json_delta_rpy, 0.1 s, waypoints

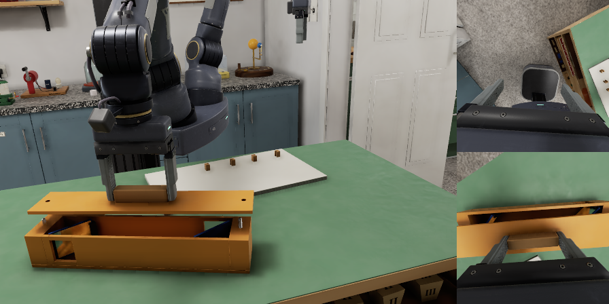R 257 -696 114, 0 0 -100, -98 -18 0, 89. L 428 124 292, 0 0 -100, 0 -100 0, 110. Base. Camera 560 -1198 379, -27 90 -34, 96 27 -5

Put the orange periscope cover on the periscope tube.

{"right": {"position": {"x": -2.9, "y": -17.1, "z": -8.5}, "rotation": {"roll": -0.3, "pitch": -0.1, "yaw": -0.9}, "grip": 0.71}, "left": {"position": {"x": -0.1, "y": 0.2, "z": -0.1}}, "base": {"forward": 0.1, "left": 0.1, "turn_left": 0.0}}
